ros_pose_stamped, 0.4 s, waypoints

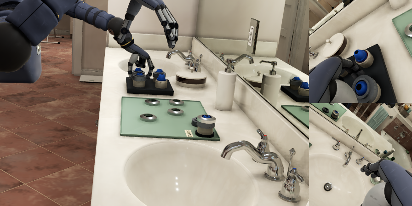R 390 -419 335, 0 0 -100, 98 -20 0, 96, tips 15 -12 123, 21 106 124, 4 106 125, -13 107 122, -28 104 102. L 512 318 68, 0 -1 -100, -99 -16 0, 58, tips 16 -10 125, 24 -83 126, 6 -83 125, -10 -41 64, -22 -40 59. Base. Camera 202 -1426 497, 21 93 -29, 98 -19 8
right_pose: {position: {x: 0.3905, y: -0.4194, z: 0.3352}, orientation: {x: -0.774, y: -0.634, z: 0.001, w: 0.001}}
right_gripper: {position: 0.0960}
right_thumb: {thumb_x: 0.0150, thumb_y: -0.0120, thumb_z: 0.1231}
right_index: {index_x: 0.0211, index_y: 0.1056, index_z: 0.1242}
right_middle: {middle_x: 0.0040, middle_y: 0.1063, middle_z: 0.1253}
right_ring: {ring_x: -0.0125, ring_y: 0.1067, ring_z: 0.1216}
right_little: {little_x: -0.0281, little_y: 0.1044, little_z: 0.1022}
left_pose: {position: {x: 0.5122, y: 0.3175, z: 0.0679}, orientation: {x: 0.763, y: -0.646, z: 0.000, w: 0.004}}
left_gripper: {position: 0.0582}
left_thumb: {thumb_x: 0.0156, thumb_y: -0.0098, thumb_z: 0.1247}
left_index: {index_x: 0.0240, index_y: -0.0828, index_z: 0.1256}
left_middle: {middle_x: 0.0062, middle_y: -0.0832, middle_z: 0.1252}
left_ring: {ring_x: -0.0098, ring_y: -0.0409, ring_z: 0.0645}
left_little: {little_x: -0.0218, little_y: -0.0397, little_z: 0.0587}
base: {forward: 0.0000, left: 0.0000, turn_left: 0.000}

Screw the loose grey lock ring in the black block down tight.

right_pose: {position: {x: 0.3907, y: -0.4198, z: 0.3351}, orientation: {x: -0.774, y: -0.634, z: 0.001, w: 0.002}}
left_pose: {position: {x: 0.5130, y: 0.3181, z: 0.0680}, orientation: {x: 0.971, y: -0.240, z: -0.001, w: 0.003}}
left_gripper: {position: 0.0585}
left_thumb: {thumb_x: 0.0155, thumb_y: -0.0101, thumb_z: 0.1247}
left_index: {index_x: 0.0239, index_y: -0.0823, index_z: 0.1256}
left_middle: {middle_x: 0.0062, middle_y: -0.0830, middle_z: 0.1253}
left_ring: {ring_x: -0.0098, ring_y: -0.0399, ring_z: 0.0660}
left_little: {little_x: -0.0208, little_y: -0.0387, little_z: 0.0597}
base: {forward: -0.0001, left: 0.0000, turn_left: 0.000}
